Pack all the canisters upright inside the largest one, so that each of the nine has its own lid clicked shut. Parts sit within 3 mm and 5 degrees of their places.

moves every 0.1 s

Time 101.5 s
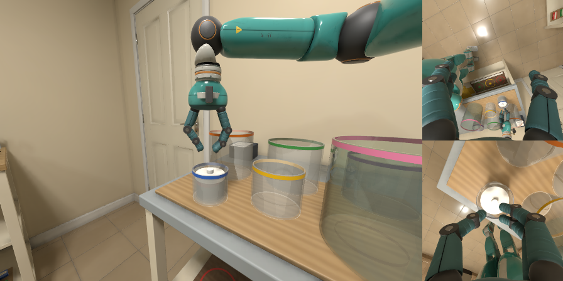C509 R502517335498600505600502509021t500480645i512519646m488519646e577462325 L410454245500600500449500586126t500575645i512426647m488426647e400428178 E465510

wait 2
R500500500
hold
R504499501
R512497503e510495497
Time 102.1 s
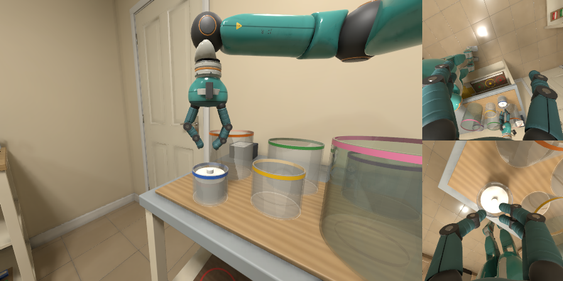C509 R502516335498600505600501509021t500480645i512519646m488519646e578462325 L410454245500600500449500586126t500575645i512426647m488426647e400428178 E465510

R525495507e522492493
R539492510
R550490513499500499500
R557489515
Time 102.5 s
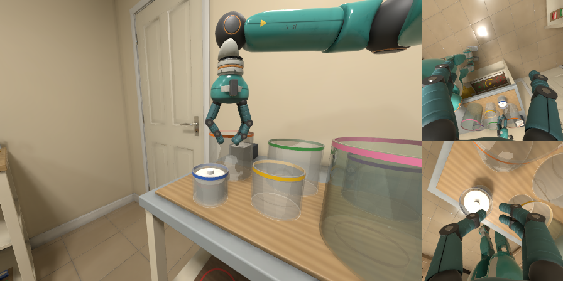C509 R518513339499600504600501509021t500480645i512519646m488519646e591459320 L410454245500600500449500586126t500575645i512426647m488426647e400428178 E465510

R561489516
R562491515499500499500
R563494514
R564496513
